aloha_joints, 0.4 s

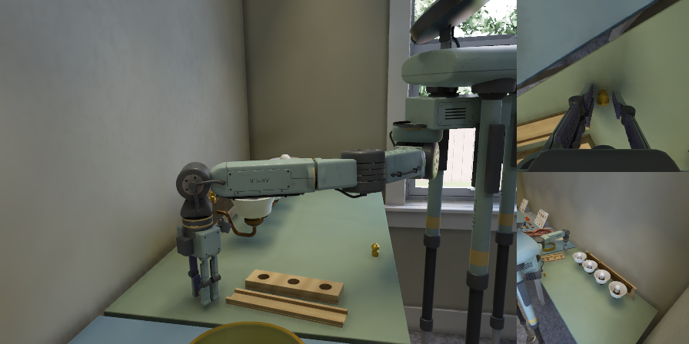R joints -56 96 94 53 83 90 136, 812 335 28, 0 0 -100, 73 -68 0, 32. Torso joints 611. Base. Camera 678 1121 454, 0 -98 -21, -100 1 -5
[-0.985, 1.679, 1.642, 0.928, 1.441, 1.574, 2.381, 0.26, 0.611, 0.000, 0.000, 0.000]

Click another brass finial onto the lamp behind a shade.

[-0.985, 1.677, 1.643, 0.929, 1.442, 1.572, 2.380, 0.10, 0.611, 0.000, 0.000, 0.000]
